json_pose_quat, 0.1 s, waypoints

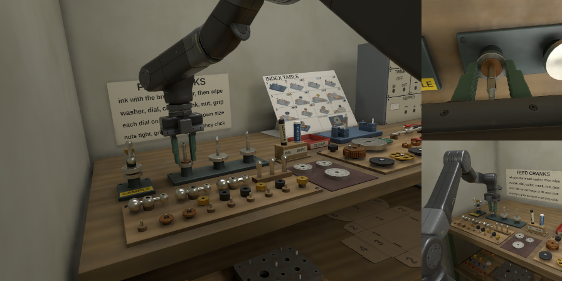R 712 254 922, 0 0 -100, 3 -100 0, 35. Camera 19 415 1129, 92 -32 -22, -35 -93 -8
{"arm": {"position": [0.712, 0.254, 0.922], "rotation": [0.001, 1.000, 0.013, 0.000], "gripper": 0.035}}

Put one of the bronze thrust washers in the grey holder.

{"arm": {"position": [0.711, 0.255, 0.945], "rotation": [-0.003, 1.000, 0.013, -0.001], "gripper": 0.036}}
